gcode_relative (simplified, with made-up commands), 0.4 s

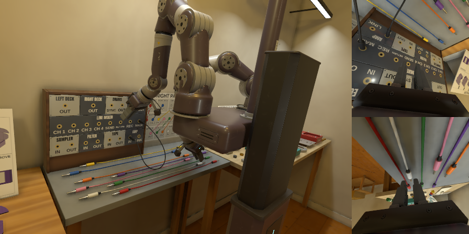R 250 -133 45, -1 -64 -77, 100 -1 0, 18. L 416 224 248, 59 26 -76, -41 91 0, 22. Base. Camera -372 647 456, 72 -66 -21, -65 -75 12

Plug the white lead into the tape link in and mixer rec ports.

T1 G91 G1 X0.9 Y0.5 Z-18.3
